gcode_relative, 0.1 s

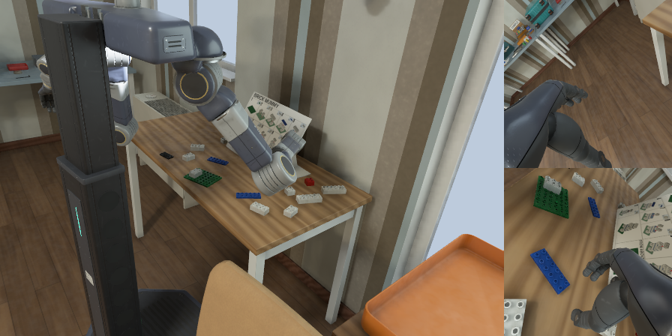R 477 -122 70, 0 0 -100, 31 95 0, 54, tips 15 12 124, 24 81 125, 6 81 125, -10 40 66, -21 39 60. L 1 500 266, 0 -1 -100, -17 -99 1, 96, tips 15 12 123, 21 -106 124, 4 -106 125, -13 -107 122, -28 -104 102. Base. Camera -473 -898 765, 66 59 -46, 69 -72 6

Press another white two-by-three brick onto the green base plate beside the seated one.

T1 G91 G1 X-2.6 Y-26.5 Z1.0 A0.1 B-0.1 C4.8 S53.1
